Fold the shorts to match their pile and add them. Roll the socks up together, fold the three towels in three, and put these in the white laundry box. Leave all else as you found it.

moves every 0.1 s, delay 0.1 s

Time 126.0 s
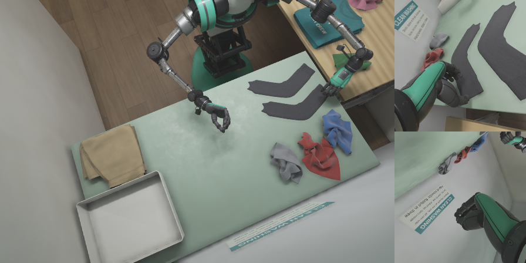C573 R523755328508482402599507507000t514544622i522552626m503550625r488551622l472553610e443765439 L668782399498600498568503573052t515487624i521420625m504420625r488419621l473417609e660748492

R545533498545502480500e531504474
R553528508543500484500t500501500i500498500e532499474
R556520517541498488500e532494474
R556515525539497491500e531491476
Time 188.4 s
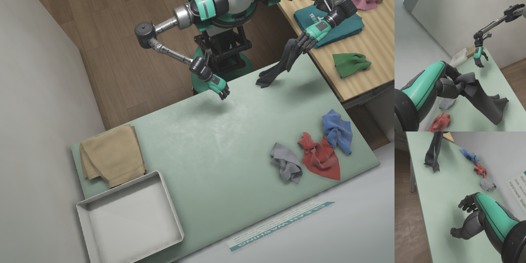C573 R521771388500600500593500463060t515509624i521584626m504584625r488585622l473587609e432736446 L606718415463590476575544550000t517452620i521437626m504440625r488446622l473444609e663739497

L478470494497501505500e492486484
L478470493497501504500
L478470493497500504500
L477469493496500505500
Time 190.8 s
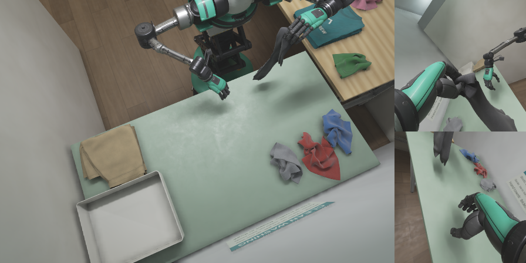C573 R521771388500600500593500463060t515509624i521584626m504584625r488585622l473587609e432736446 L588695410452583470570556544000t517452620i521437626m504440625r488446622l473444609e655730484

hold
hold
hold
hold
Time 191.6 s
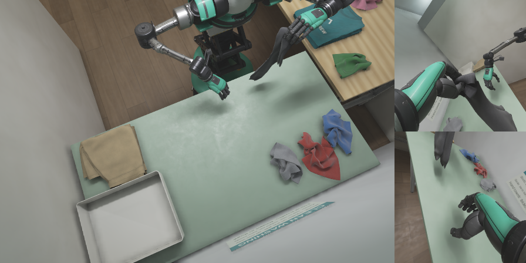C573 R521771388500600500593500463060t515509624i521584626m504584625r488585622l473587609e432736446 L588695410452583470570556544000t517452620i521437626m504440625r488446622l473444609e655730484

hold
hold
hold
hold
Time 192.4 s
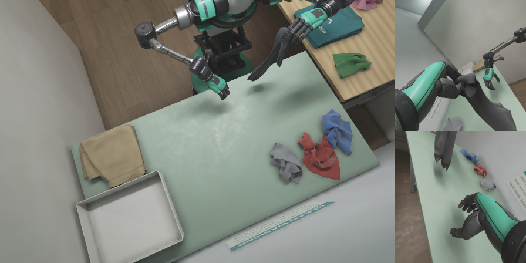C573 R521771388500600500593500463060t515509624i521584626m504584625r488585622l473587609e432736446 L588695410452583470570556544000t517452620i521437626m504440625r488446622l473444609e655730484

hold
hold
hold
hold
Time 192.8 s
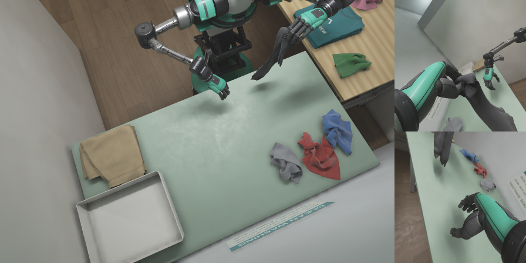C573 R521771388500600500593500463060t515509624i521584626m504584625r488585622l473587609e432736446 L588695410452583470570556544000t517452620i521437626m504440625r488446622l473444609e655730484

hold
hold
hold
hold
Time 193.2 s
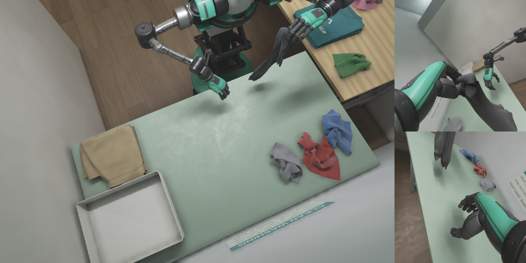C573 R521771388500600500593500463060t515509624i521584626m504584625r488585622l473587609e432736446 L588695410452583470570556544000t517452620i521437626m504440625r488446622l473444609e655730484

hold
hold
hold
hold
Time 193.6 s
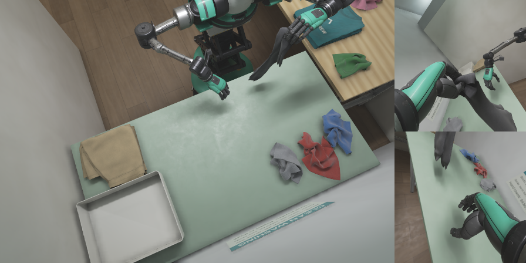C573 R521771388500600500593500463060t515509624i521584626m504584625r488585622l473587609e432736446 L588695410452583470570556544000t517452620i521437626m504440625r488446622l473444609e655730484

hold
hold
hold
R491498498 L494499487
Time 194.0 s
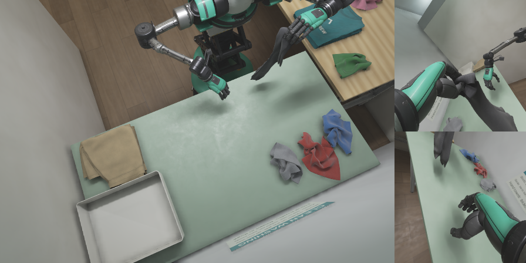C573 R521771388500600500593500463060t515509624i521584626m504584625r488585622l473587609e432736446 L588695410452583470570556544000t517452620i521437626m504440625r488446622l473444609e655730484

R481497495 L488500474
R476496492 L483501467
R477497492 L483502468
R479496493 L485501470e482493485
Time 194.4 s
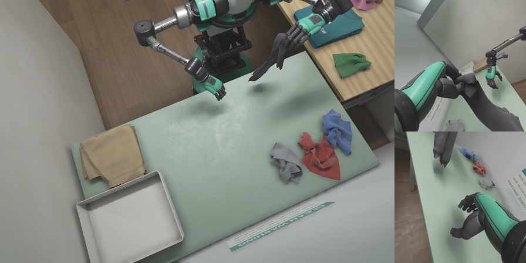C573 R515770387500600500593500463060t515509624i521584626m504584625r488585622l473587609e430735449 L584695401452583471570556544000t517452620i521437626m504440625r488446622l473444609e650728478

R480496495 L487502472e483492487
R481496495 L487502474
R481497494 L487504475
R482497494 L487504476
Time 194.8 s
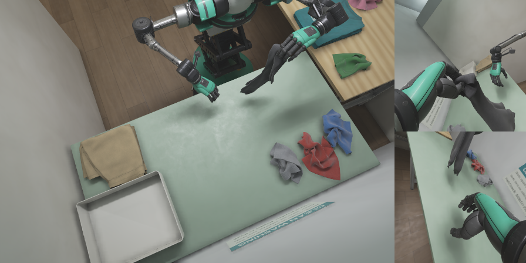C573 R506768384500600500593500463060t515509624i521584626m504584625r488585622l473587609e428734453 L579696389452583471570556544000t517452620i521437626m504440625r488446622l473444609e642724471

R483497495e497503504 L488504477
R484497495 L489504479
R486497495 L489505480
R486497496 L490505482
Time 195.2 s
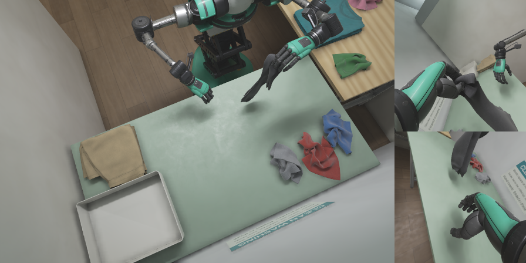C573 R500768382500600500593500463060t515509624i521584626m504584625r488585622l473587609e427735455 L574698381452583470570556544000t517452620i521437626m504440625r488446622l473444609e634723466

R487497497 L490505483
R488498497 L491505485
R490498497 L492506487
R492498497 L493506489
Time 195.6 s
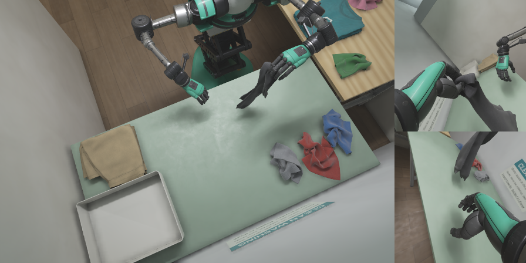C573 R494766380500600500593500463060t515509624i521584626m504584625r488585622l473587609e427734456 L570701372453583470570556544000t517452620i521437626m504440625r488446622l473444609e627721462

R493498497 L493506490
R494499498 L494506492
R495499499 L495507493
R496499500 L496507495
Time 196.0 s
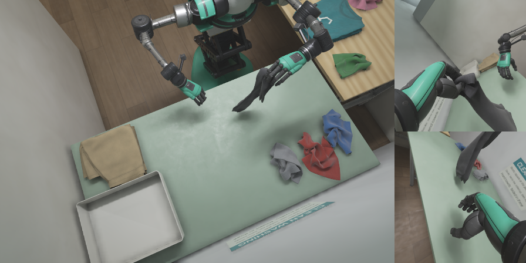C573 R491766379500600500593500463060t515509624i521584626m504584625r488585622l473587609e427734456 L567703368453583470570556544000t517452620i521437626m504440625r488446622l473444609e622721461

R498499500 L497507497
L498507499
L497508501
L497509501
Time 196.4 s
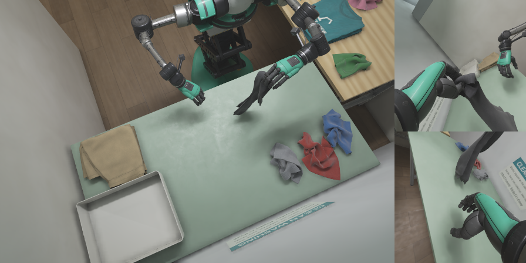C573 R490766378500600500593500463060t515509624i521584626m504584625r488585622l473587609e427734456 L565707366453583470570556544000t517452620i521437626m504440625r488446622l473444609e621722460

L497510502
L498511503
L498512504e510509503
L498513504e510509503
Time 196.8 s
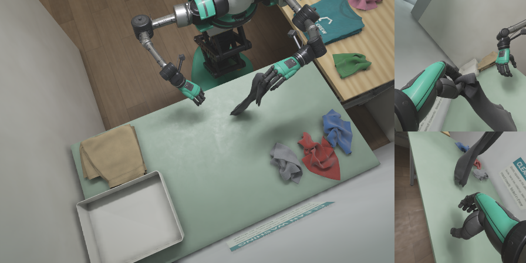C573 R490766378500600500593500463060t515509624i521584626m504584625r488585622l473587609e427734456 L564711367453583470570556544000t517452620i521437626m504440625r488446622l473444609e624726460

L498512505e509510503
L498513506e509511502
L498512509501500499500
L499513513501500498500
